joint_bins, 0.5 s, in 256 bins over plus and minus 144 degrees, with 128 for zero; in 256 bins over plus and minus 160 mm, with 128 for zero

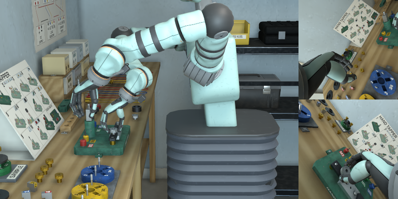R joints 106 8 -92 103 85 -98 144, 362 148 70, 0 -1 -100, 98 18 0, 24, tips 13 20 105, 20 57 105, 5 57 106. L joints 38 129 -46 114 148 -39 -17, 397 452 217, 0 0 -100, -94 34 0, 19, tips 13 -23 105, 20 -55 105, 5 -55 105. Torso joints 255. Base. Camera 133 1800 617, 6 -96 -26, -100 -6 -1

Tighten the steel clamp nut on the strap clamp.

121 140 130 129 121 167 55 109 128 123 128 128 131 128 128 131 128 128 128 128 128 128 128 128 61 128 128 128 128 128 128 128 128 128 129 128 128 128
